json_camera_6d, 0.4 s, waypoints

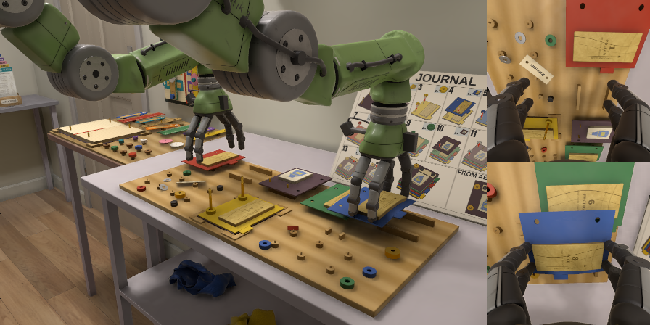R 253 68 756, 3 94 33, 70 -25 66, 111, tips 18 -65 148, 18 62 147, -18 63 147, -18 -64 147. L -67 -31 1001, 7 96 27, 70 -24 67, 120, tips 18 68 147, 18 -68 147, -18 -68 147, -18 68 147. Base. Camera 1183, -2 -94 -33
{"right": {"position": [0.253, 0.068, 0.756], "rotation": [-0.710, -0.214, 0.670, 0.703, -0.252, 0.665], "gripper": 0.111, "thumb": [0.018, -0.065, 0.148], "index": [0.018, 0.062, 0.147], "middle": [-0.018, 0.063, 0.147], "ring": [-0.018, -0.064, 0.147]}, "left": {"position": [-0.067, -0.031, 1.001], "rotation": [-0.707, -0.148, 0.692, 0.704, -0.239, 0.668], "gripper": 0.120, "thumb": [0.018, 0.068, 0.147], "index": [0.018, -0.068, 0.147], "middle": [-0.018, -0.068, 0.147], "ring": [-0.018, 0.068, 0.147]}, "base": [0.000, 0.000, 0.000]}

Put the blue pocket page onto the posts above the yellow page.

{"right": {"position": [0.132, 0.037, 0.794], "rotation": [-0.704, -0.222, 0.674, 0.710, -0.248, 0.659], "gripper": 0.109, "thumb": [0.018, -0.065, 0.148], "index": [0.018, 0.060, 0.147], "middle": [-0.018, 0.060, 0.148], "ring": [-0.018, -0.060, 0.148]}, "left": {"position": [-0.072, -0.046, 1.093], "rotation": [-0.710, -0.215, 0.671, 0.704, -0.247, 0.665], "gripper": 0.120, "thumb": [0.018, 0.068, 0.147], "index": [0.018, -0.069, 0.147], "middle": [-0.018, -0.068, 0.147], "ring": [-0.018, 0.068, 0.147]}, "base": [0.000, 0.000, 0.000]}
